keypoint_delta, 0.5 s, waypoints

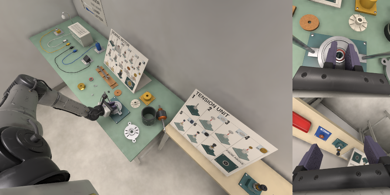R 479 623 -311, 12 98 13, -99 13 -2, 94. L -219 842 402, 59 57 57, 69 0 -72, 21. Base. Head 45 61. Camera 1731, 0 88 48, 100 0 0

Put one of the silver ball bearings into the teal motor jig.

R500500500 L500472500519501479479500521 B500500500
